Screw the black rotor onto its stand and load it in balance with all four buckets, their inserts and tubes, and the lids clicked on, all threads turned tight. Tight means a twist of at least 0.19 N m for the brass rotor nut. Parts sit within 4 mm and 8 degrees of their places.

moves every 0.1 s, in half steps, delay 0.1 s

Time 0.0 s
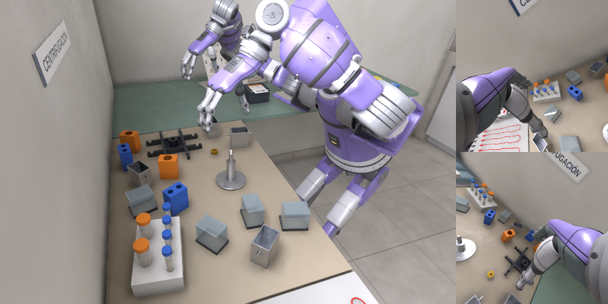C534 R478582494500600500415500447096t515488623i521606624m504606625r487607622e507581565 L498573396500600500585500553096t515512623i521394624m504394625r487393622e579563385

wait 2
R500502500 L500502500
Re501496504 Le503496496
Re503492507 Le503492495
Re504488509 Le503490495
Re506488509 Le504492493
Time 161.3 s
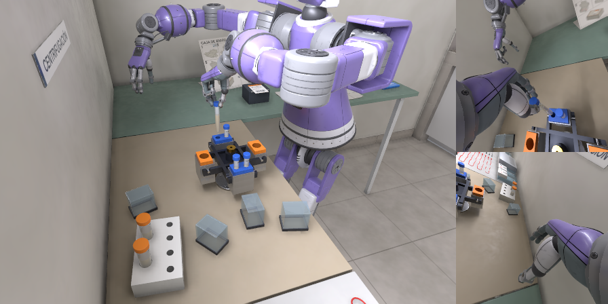C534 R422599512500600500472500404081t515499625i524595626m506595625r490540566e487550577 L491596466500600500575500434014t516468624i524438625m506440625r490457556e536544379

hold
hold
L500504500500498500500
L500510500500498502500
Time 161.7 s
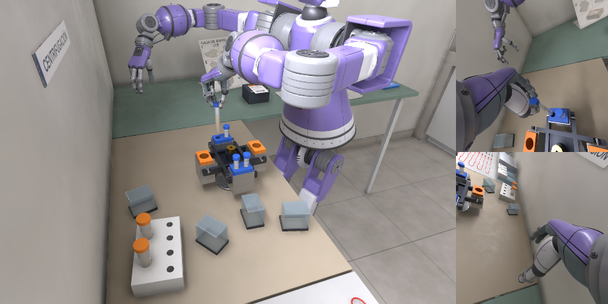C534 R422599512500600500472500404081t515499625i524595626m506595625r490540566e487550577 L491597465500600500576500435014t516468624i524438625m506440625r490457556e536545379

L500518500
L500526500500500502500t500486496
L500534500
L500542500
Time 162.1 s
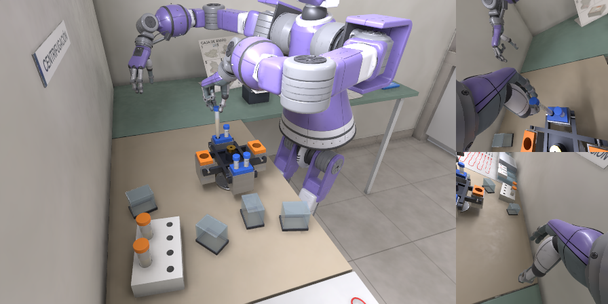C534 R422599512500600500472500404081t515499625i524595626m506595625r490540566e487550577 L491602465499600500576501435014t515468624i524438625m506440625r490457556e536549379

L500552500e500528502
L500558500
L500558500
L500552500
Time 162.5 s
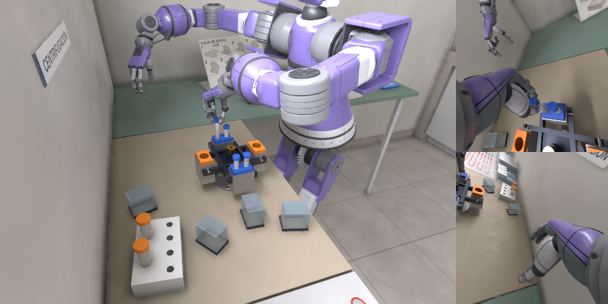C534 R422599512500600500472500404081t515499625i524595626m506595625r490540566e487549577 L491613465499600500576501435014t515468624i524438625m506440625r490457556e536556379

L500538500
L500522500
hold
hold
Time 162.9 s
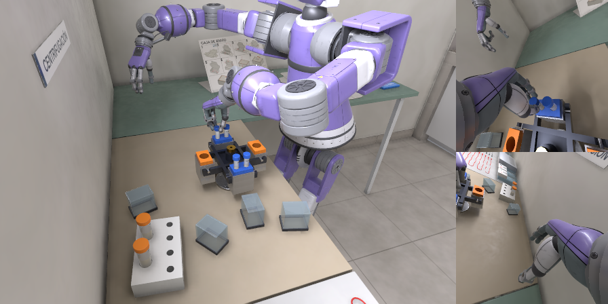C534 R422599512500600500472500404081t515499625i524595626m506595625r490540566e487549577 L491619465498600500576501435014t515468624i524438625m506440625r490457556e536560380

hold
Lt500490497i499505498m500505497
L500500500t500497499i500502499m500502499
L500498500t500501500i500499500m500499500
L500496500t500501500i500498500m500499500
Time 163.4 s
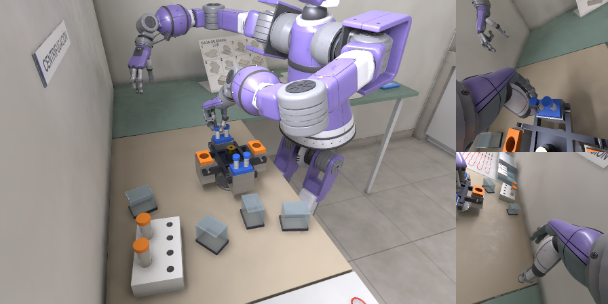C534 R422599512500600500472500404081t515499625i524595626m506595625r490540566e487549577 L491619465499600500576501435016t515469625i524438625m506439625r490457556e536560380

L498486498t500501500i500498500m500498500
L494476491500498500500m500499500
L484470468500492500500t500503500i500497500m500497500
L473472445500486500500t500508500i500492500m500491500r500501504
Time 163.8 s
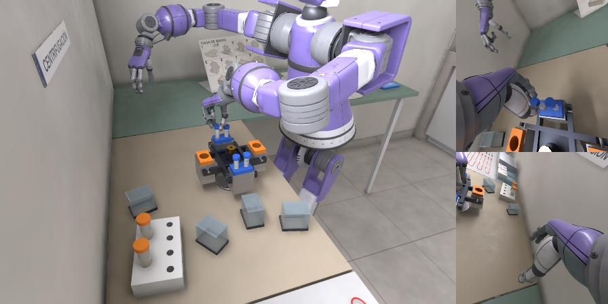C534 R422599512500600500472500404081t515499625i524595626m506595625r490540566e487549577 L489615463499600500577501437020t515471625i524435625m506437625r490457556e538557378

L461486422500482500500t500513500i500487500m500486500r500502506e533476468
L454500409500480500500i500490500m500488500r500502507
L453508404500478500500r500501505
L451510402500476500500r500500504
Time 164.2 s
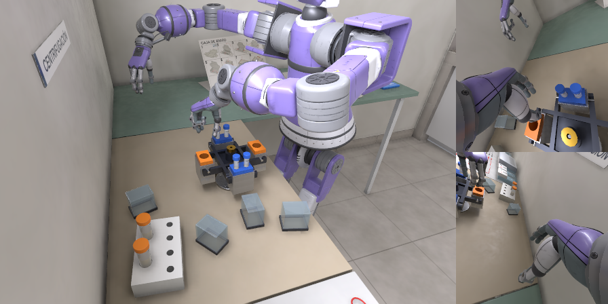C534 R422599512500600500472500404081t515499625i524595626m506595625r490540566e487550577 L480613445499600500586501449045t515483625i524423625m506423625r490460563e545554372

L451512402500476498500
L449512402500476500500
L451510404500476500500e516496491
L453512404498478500500
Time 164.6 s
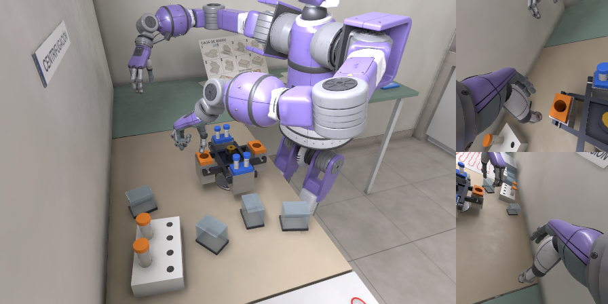C534 R422599512500600500472500404081t515499625i524595626m506595625r490540566e487550577 L470616424500600500593500464046t515484625i524423625m506423625r490459566e550554368

L451510402498476500500
L453512404500476500500
L451510404500476500500
L451512404500478500500e491504506
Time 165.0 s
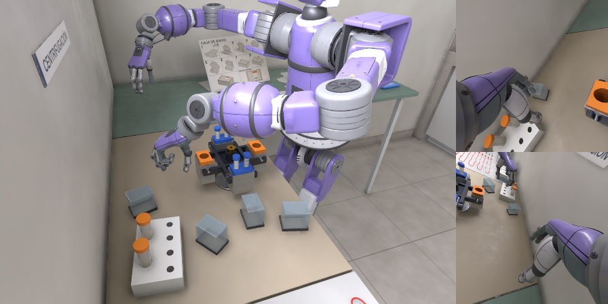C534 R422599512500600500472500404081t515499625i524595626m506595625r490540566e487549577 L460618403500600500598500481046t515484625i524423625m506423625r490459566e551556368

L451510404500478502500e484504509
L451510402500476502500e479508514
L455512411500478500500
L461514422498482500500
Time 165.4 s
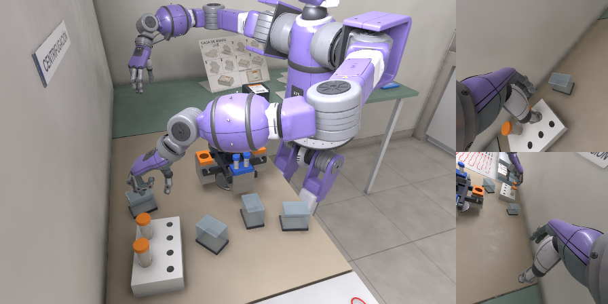C534 R422599512500600500472500404081t515499625i524595626m506595625r490540566e487549577 L450620383500600501600500497046t515484625i524423625m506423625r490459566e546557371

L473524445498486500500
L482526468
L493522486500496502500
L496514497
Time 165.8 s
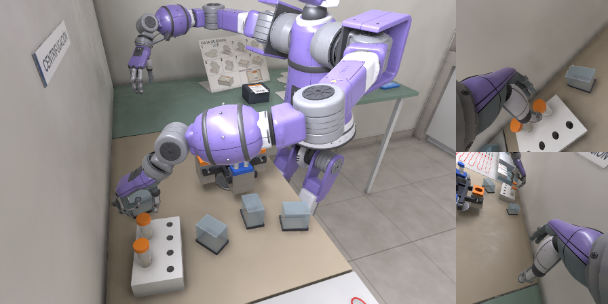C534 R422599512500600500472500404081t515499625i524595626m506595625r490540566e487549577 L446625375500600500600499504046t515484625i524423625m506423625r490459566e543561375

L500508500
hold
hold
hold
L502506500
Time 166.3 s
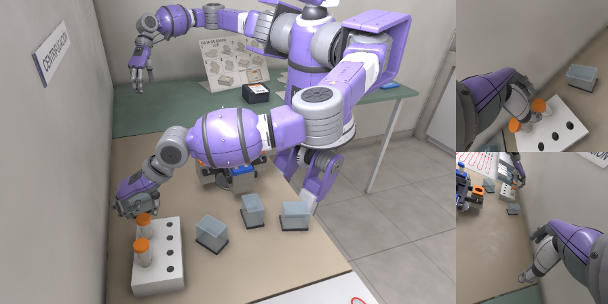C534 R422599512500600500472500404081t515499625i524595626m506595625r490540566e487549577 L446626375500600500600500504046t515484625i524423625m506423625r490459566e543562375

L502512500498502500500
L502522500
L500526500500502500500t500496500i500502500m500503500
L500524502t500494500i500504500m500505500
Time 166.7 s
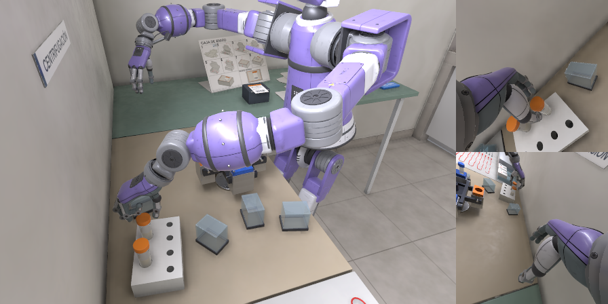C534 R422599512500600500472500404081t515499625i524595626m506595625r490540566e487549577 L446630375500600500600500503045t515483625i524423625m506423625r490459566e542564375

L500518502t500494500i500504500m500505500
Lt500495500i500504500m500505500
Lt500495500i500504500m500505500
L500500500t500496500i500504500m500505500
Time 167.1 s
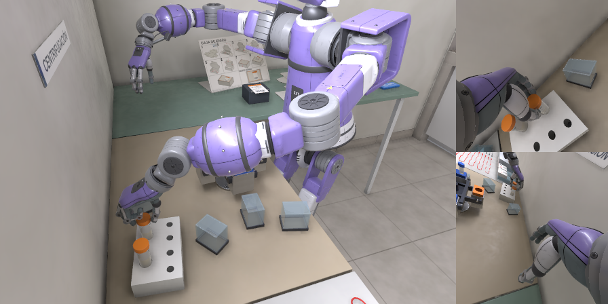C534 R422599512500600500472500404081t515499625i524595626m506595625r490540566e487549577 L446632375500600500600500503032t515476625i524428625m506430625r490459566e542565376

Lt500495500i500504500m500505500
Lt500500499i500504501m500500499
Lt500495499i500501500m500502499
L500496500t501490497i499502499m500504498r500500498
L500484500t501485497i499504498m500506498r500500497
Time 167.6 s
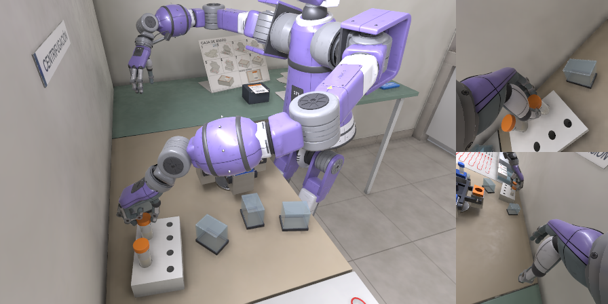C534 R422599512500600500472500404081t515499625i524595626m506595625r490540566e487549577 L446632375500600500600500503030t515476624i524431626m506431625r490459566e542565376

L500466500t501489498i499504499m500505499
L500440500m500506499r500500497e505462487
L502418502i499505499r500500497e507450485
L508412512e513450484
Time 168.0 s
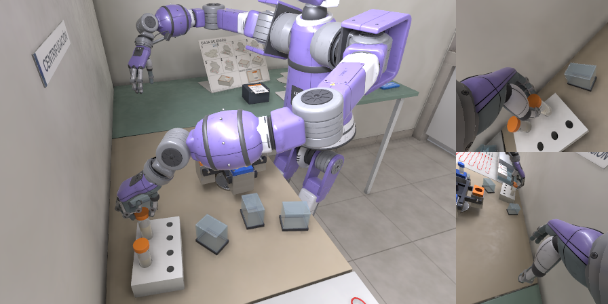C534 R422599512500600500472500404081t515499625i524595626m506595625r490540566e487549577 L446623375500600500600500503028t515474624i524430625m506431626r490459562e544558373

L515420528m500506498r500499497e518454483
L529444549t500489498
L539464569500498498500t500488497i500506499m500507498r500499497
L546470583t500486496m500507497
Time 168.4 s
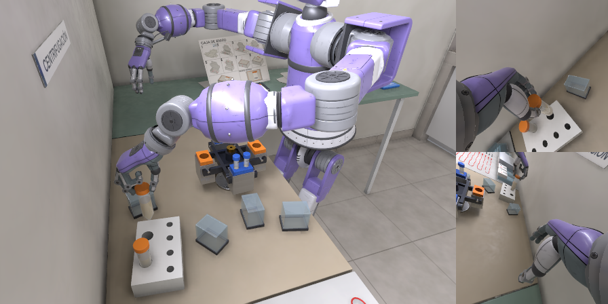C534 R422599512500600500472500404081t515499625i524595626m506595625r490540566e487549577 L451609382500600499600500503028t515474625i523430625m506431626r490458559e548550369

L549474588r500499498
L551478590i499506498e514476493
L551478590502498500500r500499499e507476497
L549478590
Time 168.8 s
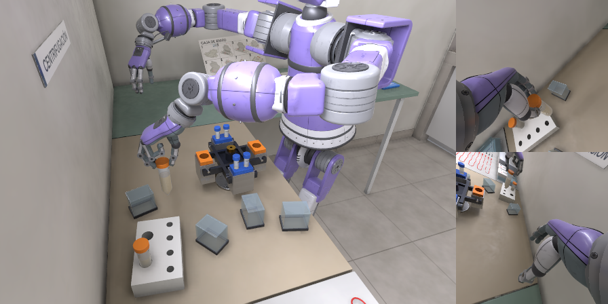C534 R422599512500600500472500404081t515499625i524595626m506595625r490540566e487549577 L461603401500600499600500504028t515474624i524431625m506431625r490457556e552545368

L549478588
L549478590
L549478590500498498500
L549478590e474478519
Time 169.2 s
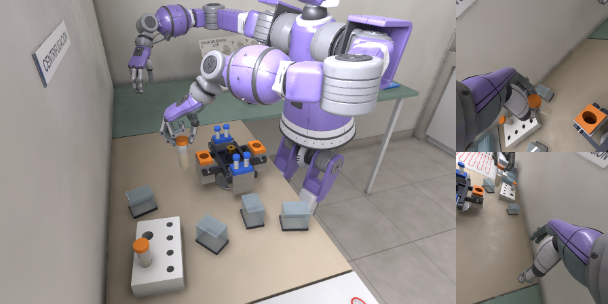C534 R422599512500600500472500404081t515499625i524595626m506595625r490540566e487549577 L471599420500600500600500505028t515474624i524431625m506431625r490457556e550543369

L546482583e471476523
L537492567
L525504546502500498500
L514510523
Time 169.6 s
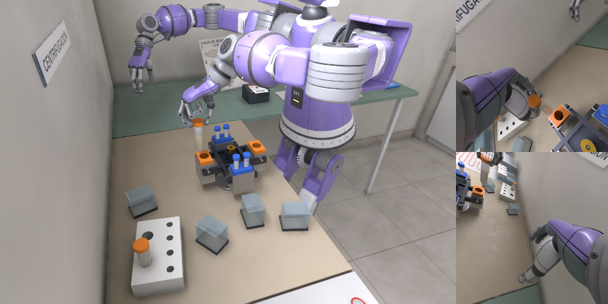C534 R422599512500600500472500404081t515499625i524595626m506595625r490540566e487549577 L480596436500600500600500506028t515474624i524431625m506431625r490457556e544540373

L505512507
hold
hold
hold
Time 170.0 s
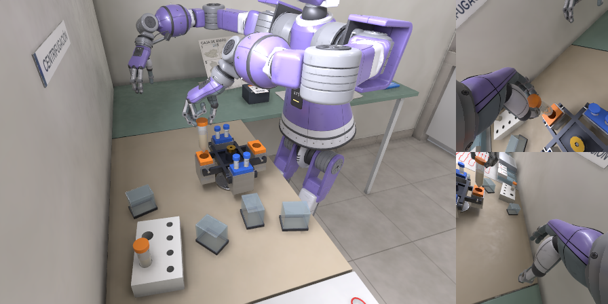C534 R422599512500600500472500404081t515499625i524595626m506595625r490540566e487549577 L481598438500600501600500506028t515474624i524431625m506431625r490457556e544541373

L500504500498500500500
L500510500496500499500
L502518500496500499500
L502526500
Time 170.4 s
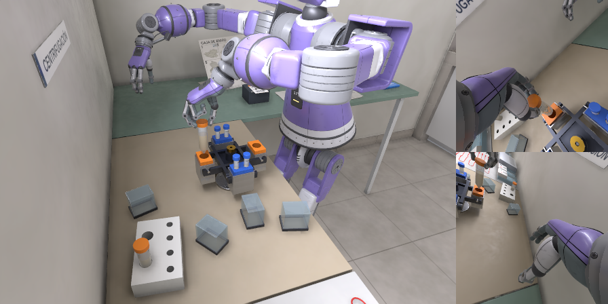C534 R422599512500600500472500404081t515499625i524595626m506595625r490540566e487549577 L481600438501600499600499506028t515474624i524431625m506431625r490457556e543542374

L500534500498500500500
L500542500
L500552500e493526503
L500558500e495530503
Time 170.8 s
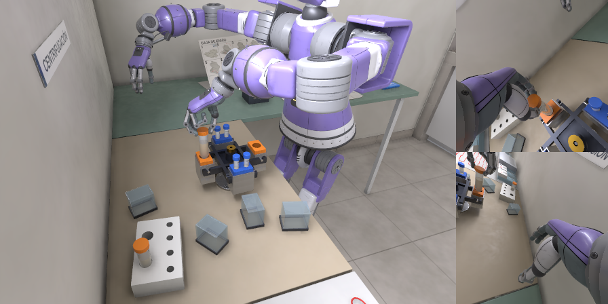C534 R422599512500600500472500404081t515499625i524595626m506595625r490540566e487549577 L481609438501600498600499506028t515474624i524431625m506431625r490457556e542547374

L500558500e495534503
L500552500
L500536500
L500520500
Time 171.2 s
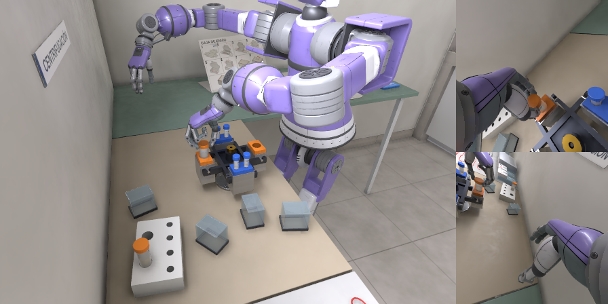C534 R422599512500600500472500404081t515499625i524595626m506595625r490540566e487549577 L481619438501600498600499506028t515474624i524431625m506431625r490457556e541553375

L500508500
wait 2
Lt501490498i499505500m500506499
L500498500t500497500i500502500m500502500
L500496500t500501500i500499500m500499500
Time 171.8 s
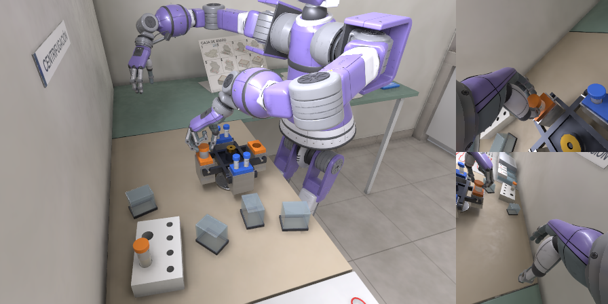C534 R422599512500600500472500404081t515499625i524595626m506595625r490540566e487549577 L481620438501600498600499506029t515474624i524430625m506431626r490457556e541554375

L500494500t500501500
L498484498t500501500i500498500m500498500
L498476491t500502500i500497500m500497500
L489470473500496500500t500507500i500494500m500494500r500501501
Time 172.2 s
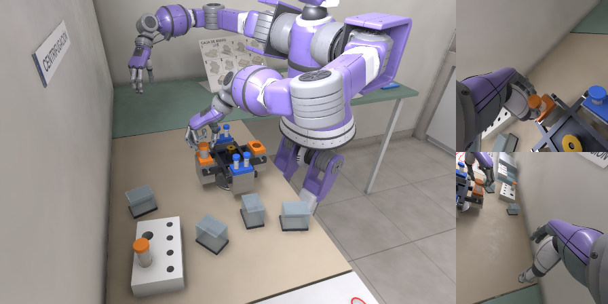C534 R422599512500600500472500404081t515499625i524595626m506595625r490540566e487549577 L481617437501600498600499506033t515476625i524428625m506429625r490457556e541552374

L480474451500490500500t500507500i500494500m500494500r500501505
L471486424502486500500i500497500r500503506e531482478
L464502407502484500500r500502507
L462508398500482500500r500501505
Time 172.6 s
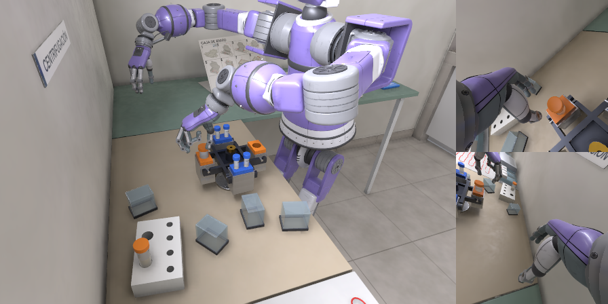C534 R422599512500600500472500404081t515499625i524595626m506595625r490540566e487549577 L475614423501600499599499515045t515483625i524423625m506423625r490460562e547549370

L460512398500482500500r500500504
L460510400500482500500
L462510400500482500500i500499500e514502493
L460510398500482502500e509500496
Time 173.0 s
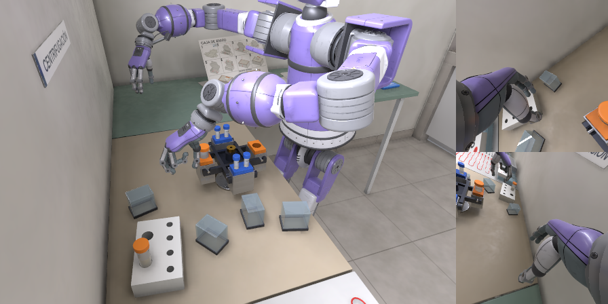C534 R422599512500600500472500404081t515499625i524595626m506595625r490540566e487549577 L467616401502600499596499528045t515483625i524423625m506423625r490460566e552550368

L460510398500482502500e502504498
L461512402500484500500e496508501
L460512400500482502500e491510506
L461510402500482502500e484510509
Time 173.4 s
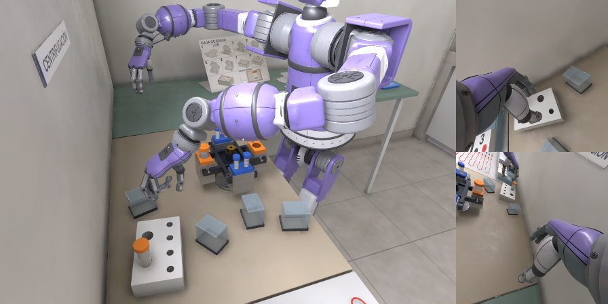C534 R422599512500600500472500404081t515499625i524595626m506595625r490540566e487550577 L459619380501600500592499540045t515483625i524422625m506423626r490460566e551552368

L462510400500482502500e479512514
L464514407500484502500
L465512415500486502500
L475522442500490500500
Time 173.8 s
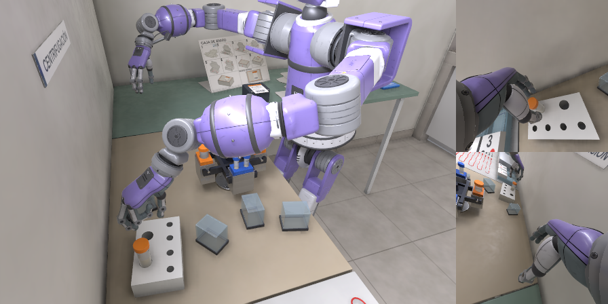C534 R422599512500600500472500404081t515499625i524595626m506595625r490540566e487549577 L451621360501600501587499550045t515483625i524422625m506423626r490460566e546555372

L487526465498494502500
L495522487498496502500
L498516498
hold
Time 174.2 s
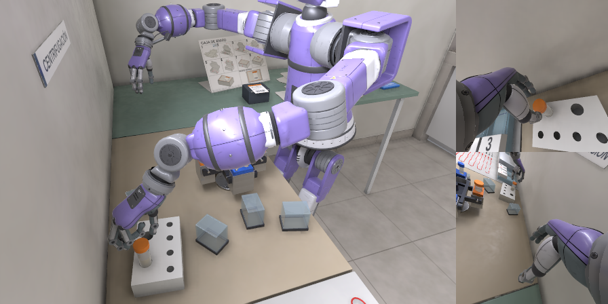C534 R422599512500600500472500404081t515499625i524595626m506595625r490540566e487549577 L449626355501600500585499553046t515483625i524422625m506423626r490460566e543559374

L500502500
hold
hold
L500506500
L502512500500502500500
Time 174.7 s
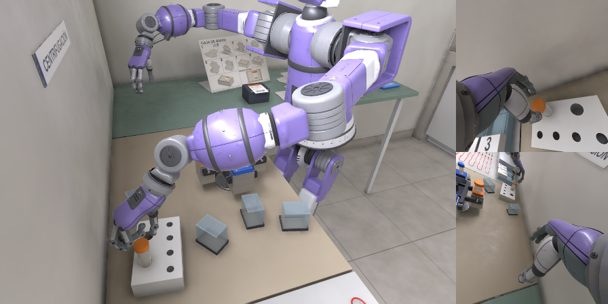C534 R422599512500600500472500404081t515499625i524595626m506595625r490540566e487549577 L449626355500600500585500553046t515483625i524422625m506423626r490460566e543559374

L502520500
L502526498t500497500i500502500m500503500
L500524500t500495500i500505500m500505500
L500518500t500494500m500505500
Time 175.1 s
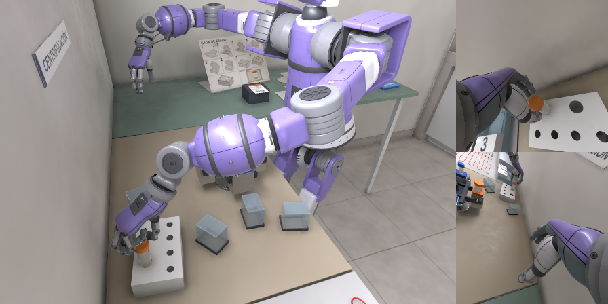C534 R422599512500600500472500404081t515499625i524595626m506595625r490540566e487549577 L450631355501600500585500552041t515481625i524424625m506425625r490460566e542562375

L500510500t500495500i500504500m500505500
Lt500495500i500504500m500505500
Lt500495500i500504500m500505500
Lt500495500i500504500m500506500
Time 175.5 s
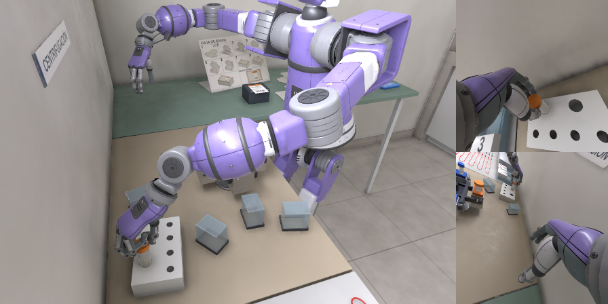C534 R422599512500600500472500404081t515499625i524595626m506595625r490540566e487549577 L450632355500600500585500552031t515476625i524430625m506431626r490460566e542563375

L500496500t500499499i499500500m500501499
L500484500t500493498i499502499m500503498r500500499
L500464500t501487497i499504499m500505498r500500497
L500430500t501484496i499506499m500507498e509458486
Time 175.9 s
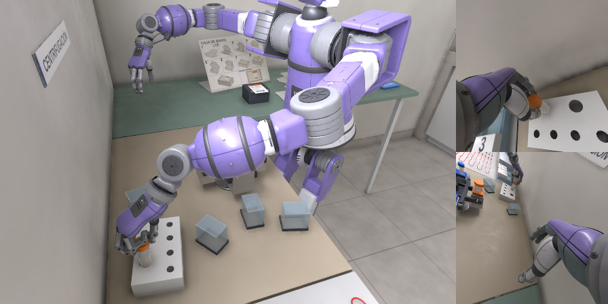C534 R421599512500600500472500404081t515499625i524595626m506595625r490540566e487549577 L450629355500600500585500552029t515475624i524430625m506432625r490460565e543561374

L503406505500502500500r500500497e516444483
L514402519500514500500i499507499m499508498r500500497e530444476
L531418539500526500500t501487497m499508497e545454469
L549440561502542500500r500500497e563466462
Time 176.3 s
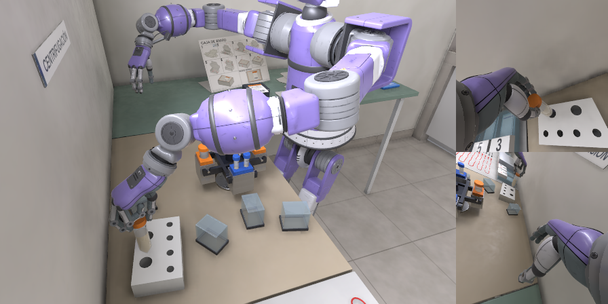C534 R421599512500600500472500404081t515499625i524595626m506595625r490540566e487549577 L453610359500600499590500544028t515474624i523430625m506432626r490460561e549550369

L561454580502556498500
L569464588500562498500r500499497
L572464595500564500500
L572466595502564498500
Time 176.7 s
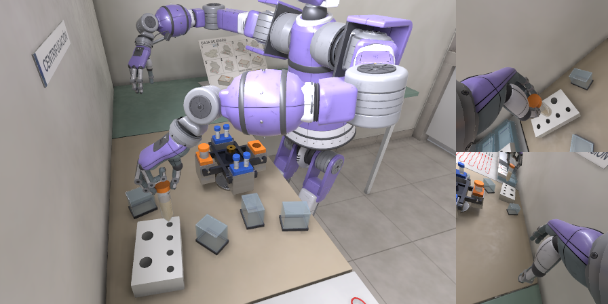C534 R422599512500600500472500404081t515499625i524595626m506595625r490540566e487549577 L466601377499600499600501504028t515474624i523430625m506432625r490459558e564546362

L572466595502566498500t500486497r500499498e546488487
L571468590502564498500e537488489
L572466595502566498500e530492492
L572468595502564498500e519498496
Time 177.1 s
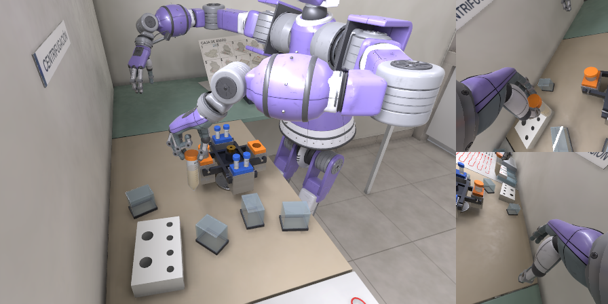C534 R422599512500600500472500404081t515499625i524595626m506595625r490540566e486550577 L481595397500600500591500459028t515474624i523430625m506432625r490458556e572544360

L570462594502564500500e513494499
L572468595500566498500
L570472594500566498500
L570482594502566498500
